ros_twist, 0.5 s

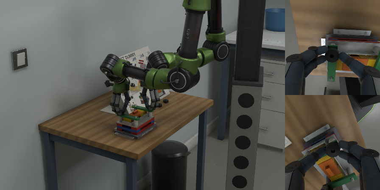R 317 -39 111, -3 3 -100, -75 66 4, 24, tips 0 -22 145, 12 20 147, -12 19 146. L 428 51 112, 1 3 -100, -35 -94 -3, 23, tips 0 21 144, 12 -18 146, -12 -20 146. Base. Camera -142 1820 848, 24 -91 -34, -97 -26 0

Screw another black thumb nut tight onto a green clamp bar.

right_twist: {linear: {x: 0.002, y: 0.002, z: 0.000}, angular: {x: -0.01, y: -0.01, z: 1.50}}
right_gripper: {position: 0.006}
right_thumb: {thumb_x: 0.000, thumb_y: 0.030, thumb_z: -0.011}
right_index: {index_x: 0.000, index_y: -0.026, index_z: -0.009}
right_middle: {middle_x: 0.000, middle_y: -0.024, middle_z: -0.008}
left_twist: {linear: {x: 0.004, y: -0.001, z: 0.000}, angular: {x: 0.00, y: 0.00, z: 1.43}}
left_gripper: {position: 0.000}
left_thumb: {thumb_x: 0.000, thumb_y: -0.037, thumb_z: -0.014}
left_index: {index_x: 0.000, index_y: 0.030, index_z: -0.011}
left_middle: {middle_x: 0.000, middle_y: 0.031, middle_z: -0.012}
cmd_vel: {linear: {x: 0.000, y: 0.000}, angular: {z: 0.000}}
